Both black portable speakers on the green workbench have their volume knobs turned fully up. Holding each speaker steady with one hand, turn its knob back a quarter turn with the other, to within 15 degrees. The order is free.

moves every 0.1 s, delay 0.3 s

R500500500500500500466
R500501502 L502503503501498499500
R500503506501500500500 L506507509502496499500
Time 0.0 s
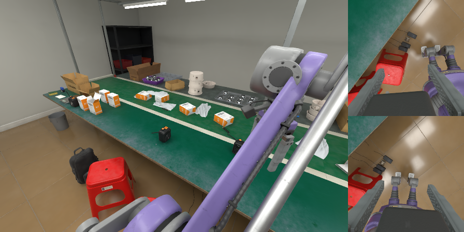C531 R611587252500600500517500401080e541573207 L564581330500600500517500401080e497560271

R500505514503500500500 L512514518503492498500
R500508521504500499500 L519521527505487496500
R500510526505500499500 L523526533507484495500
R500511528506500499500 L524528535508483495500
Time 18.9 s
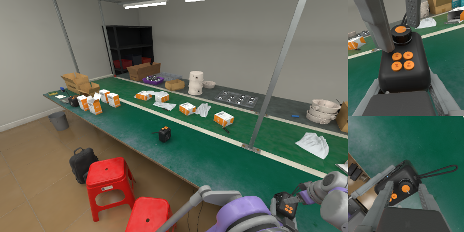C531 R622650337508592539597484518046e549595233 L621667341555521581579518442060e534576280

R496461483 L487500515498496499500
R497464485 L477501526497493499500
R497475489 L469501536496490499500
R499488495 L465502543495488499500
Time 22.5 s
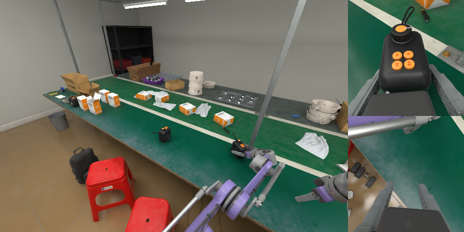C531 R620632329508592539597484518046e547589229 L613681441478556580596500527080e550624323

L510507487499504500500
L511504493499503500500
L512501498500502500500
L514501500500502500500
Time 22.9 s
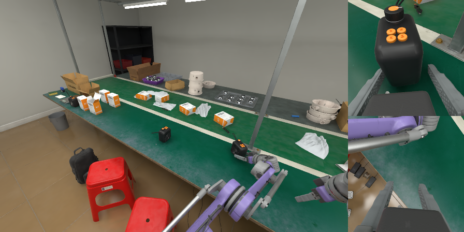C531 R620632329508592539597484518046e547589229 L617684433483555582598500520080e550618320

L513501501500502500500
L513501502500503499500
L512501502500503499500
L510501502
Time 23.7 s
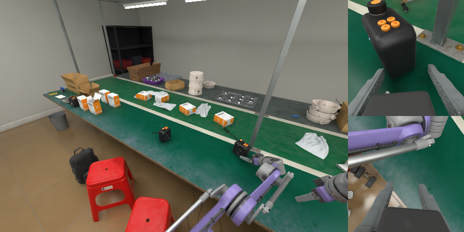C531 R620631329508592539597484517046e547589229 L626685432488556582599500514080e553625319

hold
hold
hold
L501498497497500499500
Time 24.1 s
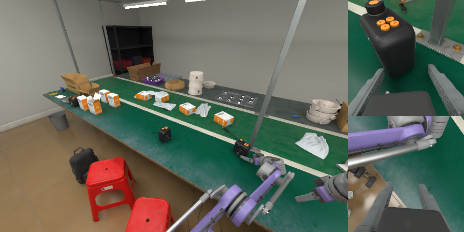C531 R620632329508592539597484517046e547589229 L627685432489556582599500513080e553625319

L501494491493500499500
L501488484489500499500
L500483479486501498500
L492481480486502498500
L480480484489503499500
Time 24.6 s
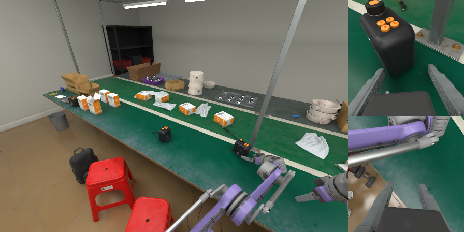C531 R620632329508592539597484518046e547589228 L627685431489558581599500513080e553623319

L467479489493504500500
L456478492496505500500
L450479494498505500500
L449479495498506500500
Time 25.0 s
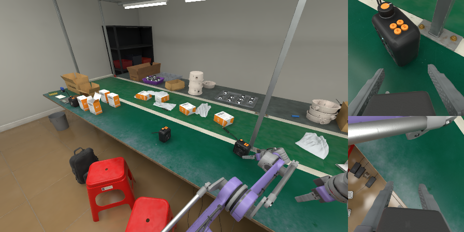C531 R620632329508592539597484518046e547589229 L624678423492572569599500512080e548609317

L450479497498506501500
L449480498498506501500
L449481499499506501500
L449481500499506500500
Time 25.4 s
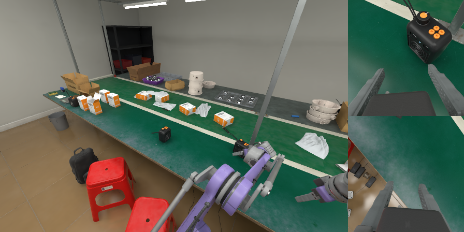C531 R620632329508592539597484518046e547589229 L603667419498576565600500503080e534587310

L449481502498506500500
L448482504498506501500
L448484506499507501500
L449485508499507501500
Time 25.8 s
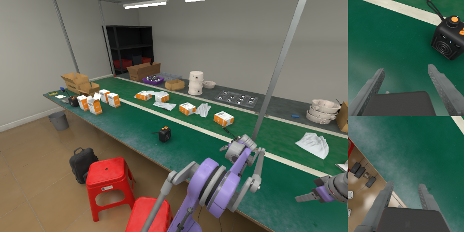C531 R620632329508592539597484518046e547589229 L584660419503577563600501495080e521574302

L449486511498507501500
L449488514498507501500
L449490517498507500500
L450491520498507500500
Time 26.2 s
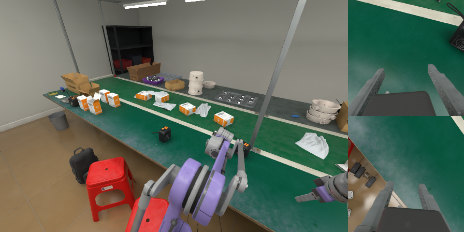C531 R620632329508592539597484518046e547589229 L559652421509579561599501483080e511567296

L451493522499507501500
L452495525499507501500
L453497527498507501500
L454498530498506501500
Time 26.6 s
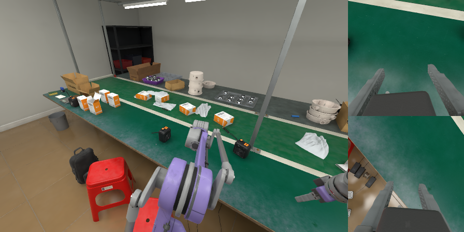C531 R620632329508592539597484518046e547589229 L538647428515581557596501473080e505566297

L455500532499506501500
L456501533499507501500
L458502534499507500500
L459503536498506500500
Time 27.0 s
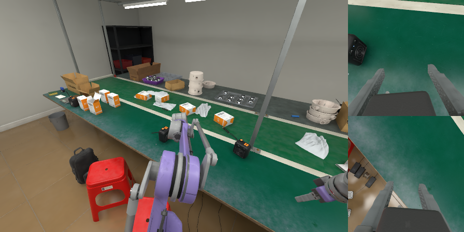C531 R620632329508592539597484518046e547589229 L517645440520582553593501463080e501568306

L459504537498506501500
L460504538499507501500
L462504537499506500500
L466504534499505500500
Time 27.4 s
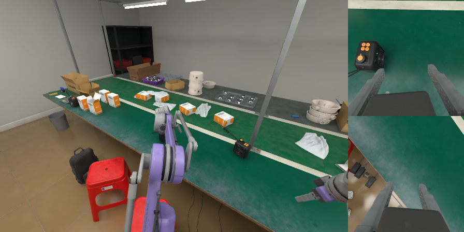C531 R620632329508592539597484517046e547589229 L499646454525583549589500454080e494576322

L474504526500504500500
L483503517500503500500
L492501508
hold
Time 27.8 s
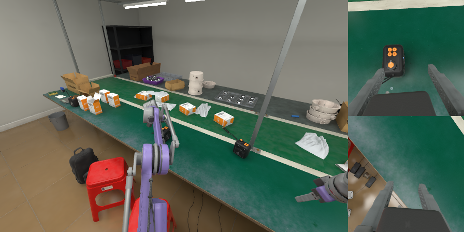C531 R620632329508592539597484517046e547589229 L485648468528585545585500447080e483593339

hold
hold
hold
L500506502503500498500
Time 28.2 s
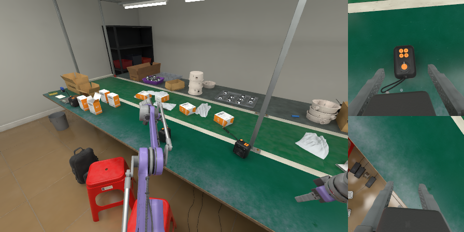C531 R620632329508592539597484518046e547589229 L478649474530585544583499444080e478601345

L500513503506501496500
L499523504511501493500
L500532507514501491500
L504540510515501489500
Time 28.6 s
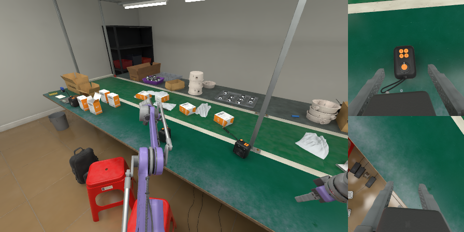C531 R620632329508592539597484518046e547589229 L478649474530584544583500444080e479600344

L508545513515500489500
L509544513514500490500
L509538512512500492500
L506526508509500494500
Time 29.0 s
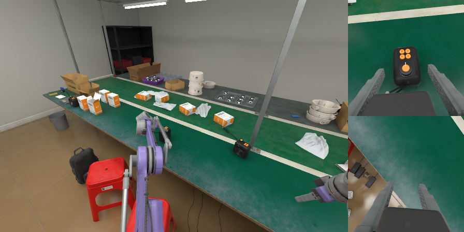C531 R620631329508592539597484517046e547589229 L479662478541569559582500443080e478598343

L503515505505500497460
L501507502502500499460
L501503501500500499460
L500501501500500500460
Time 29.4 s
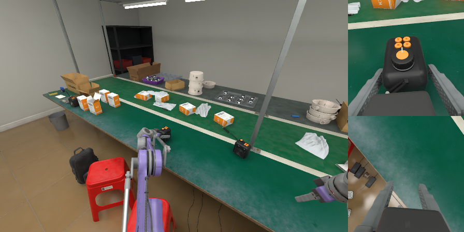C531 R620632329508592539597484518046e547589228 L482678482549552570582500443080e477607348

L501501501500500500490
L501501501500500500490
L501501501500500500490
hold
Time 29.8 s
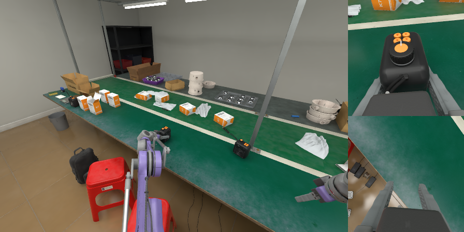C531 R620631329508592539597484517046e547589229 L483680483550550571582500443060e476609349

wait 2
R495500504501499500500 L501497501
R489501508501498501500 L501492500
R480502513501497502500 L504484494500502501500
R474502516502496502500 L509479486501505502500
R470502519502495502500 L518480474503509504500
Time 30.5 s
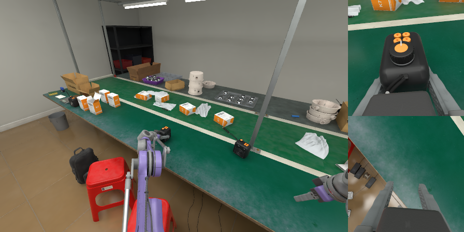C531 R619632330508591540597484518046e546588228 L483679483550550571582500443060e476609348

R468502520502495503500 L525487464504512506500
R468503521502495503500 L531492457504515507500
R468503520503495503500 L533494454504516508500
R468503520503494502500 L533495453504516508500
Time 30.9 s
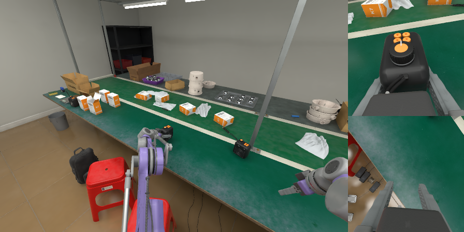C531 R608633337502591542596486524046e543586229 L488672475554550568576505435060e479601345

R468503520502494502500 L533495453504517508500
R468502521502495503500 L533495454504517508500
R468502521502495503500 L533495454504516508500
R468503520502494503500 L532495453504516508500
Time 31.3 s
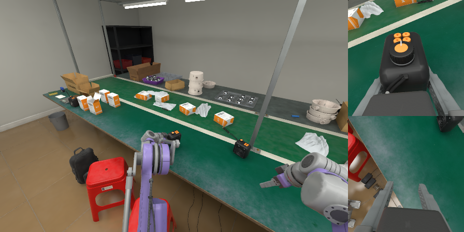C531 R596634345497589545595488530046e540585231 L500670458561553559561516423060e485589336

R468503520503494503500 L532495453504517508500
R468502520503495503500 L532495453504517507500
R468502521502495502500 L532496453505516507500
R468503520502495502500 L531496453505516508500
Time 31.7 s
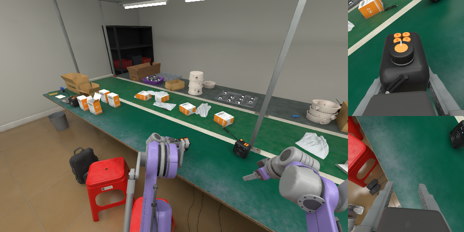C531 R580635355488587548592492538046e537586234 L516668436567558546535529411060e491580326

R468503520502495503500 L531495454504516508500
R468502520503495503500 L531495454504516508500
R469502520503495503500 L531495454504516507500
R471502518502495502500 L530495455504516507500
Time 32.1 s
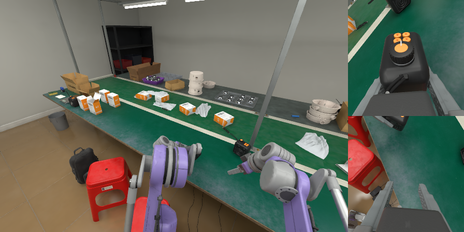C531 R567636364482585549589493545046e534588238 L529666416569564533509538408060e496572315

R475502515502495502500 L527495458504515507500
R482501511 L521496468503511505500
R490501506501498501500 L514498479502507503500
R495500503 L507499490
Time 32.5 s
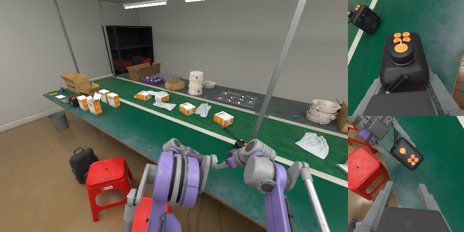C531 R554637372475583550586495551046e532592243 L542665397568570521483543411060e501567302

L502499497500501501500
hold
hold
R499507504 L500499500500500499500
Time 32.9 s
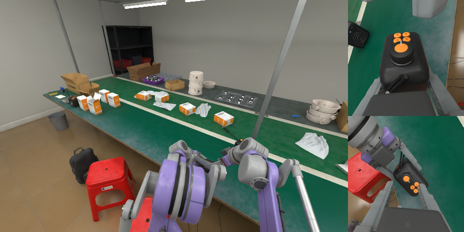C531 R550638374473582551584495553046e530594246 L547664389566573517473544414060e502564294

R497514508
R494520512
R493522513
R495517511
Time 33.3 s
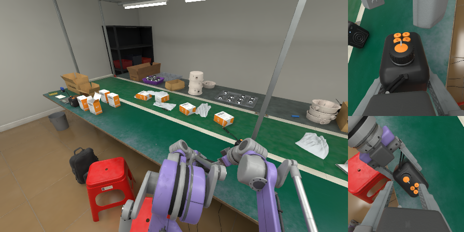C531 R549640376473582551584495553046e530594246 L547664389566573517473544414060e502564294

R497510506500500500460
R499505502500500500460
R500502501500500500460
R500500500500500500471
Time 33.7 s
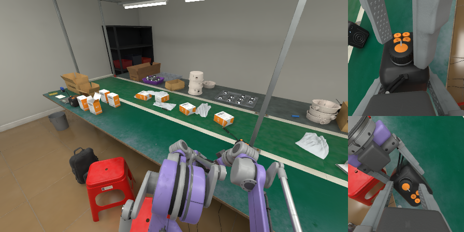C531 R547647380473582551584495553046e530599250 L547664389566573517473544414060e502564294

R500500500
R500500500
hold
hold
hold
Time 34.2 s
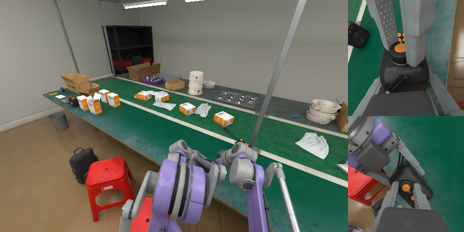C531 R547648381472582551584495553026e530600251 L547664389566573517473544414060e502564294

R500500500503491493500
R500500500507479486500
R500500500511468480500
R500500500513461476500
R500500500514457473500
R500500500515456472500
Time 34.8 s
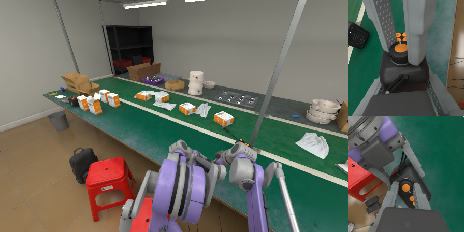C531 R547648381473582551575485565026e530600251 L547664389567573517473544414060e502565295

R500500500515456473500
R500500500514458474500
R500500500511466479500
R500501500508476485520
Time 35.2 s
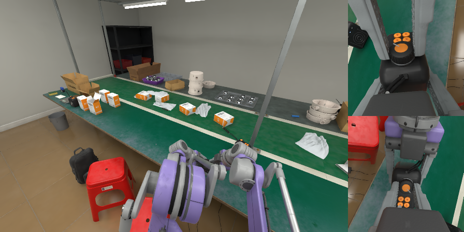C531 R547648381473582551514451586026e530600251 L547664389567573517473544415060e502564294

R500501499504487492500
R500500499501495496500
R500500500500499499500
hold
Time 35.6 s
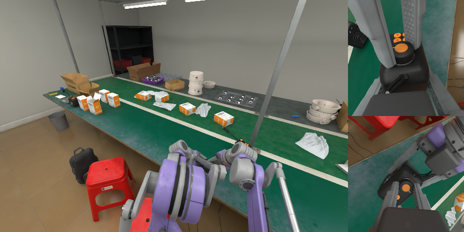C531 R547648381472582551457442570026e530600251 L547664389567573517473544415060e502564294

hold
hold
hold
hold
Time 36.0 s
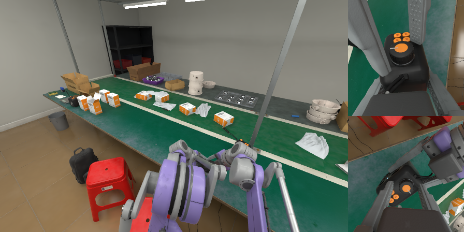C531 R547648381473582551452443567046e530600251 L547664389566573517473544414060e502564294

R502493495
R505485490 L498500501
R509473482 L494500508499497498500
R511465478 L487500518498493496500
R510468481 L479502532497489494500
R507478487 L472503543496486493500
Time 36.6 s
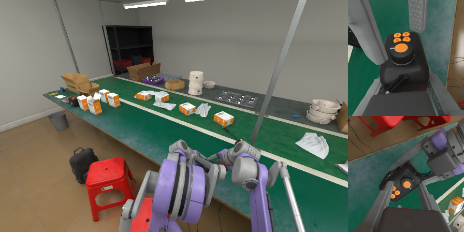C531 R548644378473582551453443567046e530598249 L547664389567573517474544414060e502564295

R504489493 L468504548495484492500
L467504548496483492500
L467503548496483492500
L468503548496483492500
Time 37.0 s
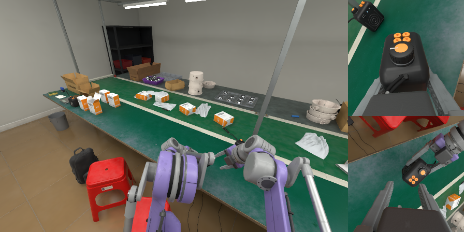C531 R552632371473582551453443567046e531592244 L537665404569568525493541409060e500567304

L467504548496483491500
L467504548496483491500
L467503548495483492500
L467503548495484492500
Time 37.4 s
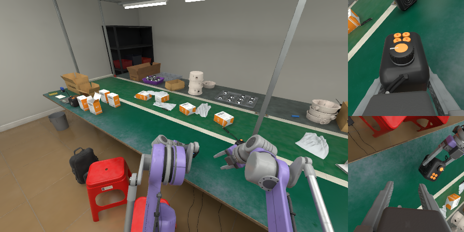C531 R552632371473582551453443567046e531591243 L523667425569561538521534408060e495574318

L466503548496483492500
L466504548496483492500
L466504547496483492500
L466504547496483491500
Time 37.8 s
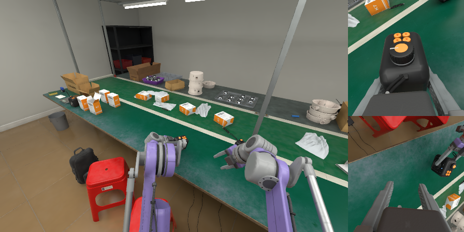C531 R552632371473582551453443567046e531591243 L509669446566556550546523414060e489582329

L466503548496483491500
L467504546496483492500
L471507540497485493500
L477511532498489495500
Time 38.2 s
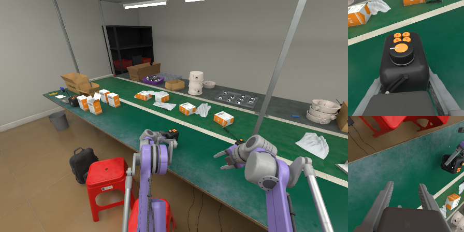C531 R552632371473582551453443567046e531591243 L495671466558552563568511428060e483592339

L486515519499493497500
L495516507
L500512500
L501506500500500500520
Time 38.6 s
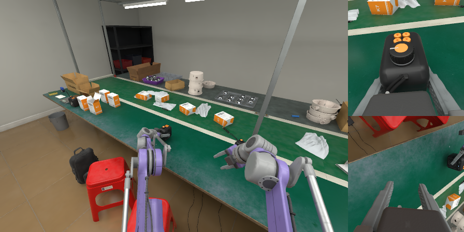C531 R552632371473582551453443567046e531591243 L483675482550550570581501442060e477605347

L500503500
hold
L500501499
hold
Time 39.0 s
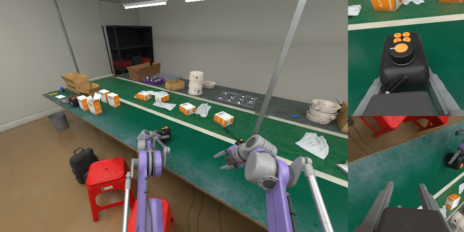C531 R552632371473582551453443567046e531591243 L483680483550550571582500443060e476609349

hold
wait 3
L498494497
L495485493
L491472487
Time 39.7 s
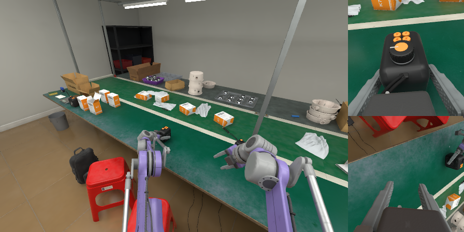C531 R552632371473582551453443567046e531591243 L483680483550550571582500443080e476609349

L488461482
L485455478
L483454475
L481457473
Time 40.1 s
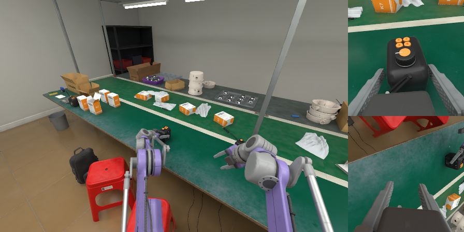C531 R552632371473582551453443567046e531591243 L481674480550550571582500443080e476603346

L480462472
L485472477
L490482485
L495492493
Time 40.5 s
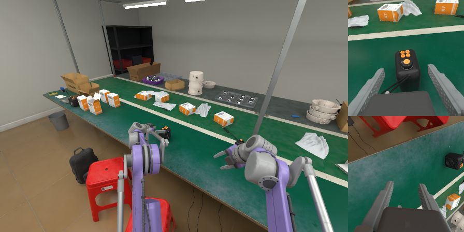C531 R552632371473582551453443567046e531591243 L473655470549550571582500443080e476589336

hold
hold
hold
hold
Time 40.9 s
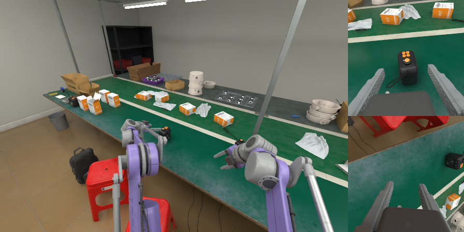C531 R552632371473582551453443567046e531591243 L469646463549550571582500443080e476582329

hold
hold
hold
hold
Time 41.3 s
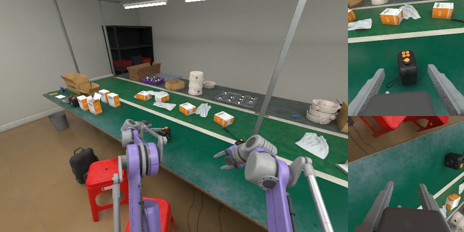C531 R552632371473582551453443567046e531591243 L469646463550550571582500443080e476582329

hold
hold
hold
hold
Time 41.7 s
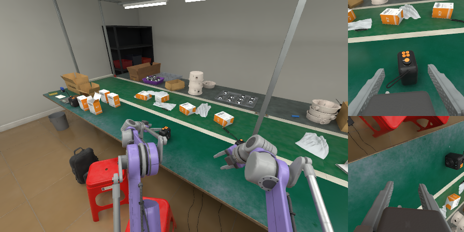C531 R552632371473582551453443567046e531591243 L469646463550550571582500443080e476582329

done
